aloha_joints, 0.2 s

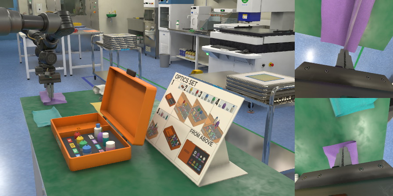R joints 88 1 -118 91 -62 -2 112, 474 -36 52, 0 0 -100, -92 38 0, 2. L joints 89 16 -120 80 -60 5 -137, 566 177 52, -1 0 -100, -93 38 1, 2. Torso joints 786. Base. Camera -403 -1617 543, 69 67 -28, 69 -72 0
[1.560, 0.281, -2.100, 1.395, -1.049, 0.085, -2.391, 0.02, 1.544, 0.021, -2.053, 1.587, -1.090, -0.030, 1.954, 0.02, 0.786, 0.000, 0.000, 0.000]

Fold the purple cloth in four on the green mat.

[1.533, 0.237, -2.114, 1.290, -1.030, 0.112, -2.434, 0.01, 1.521, 0.023, -2.071, 1.516, -1.071, -0.021, 1.888, 0.00, 0.785, 0.000, 0.000, 0.000]
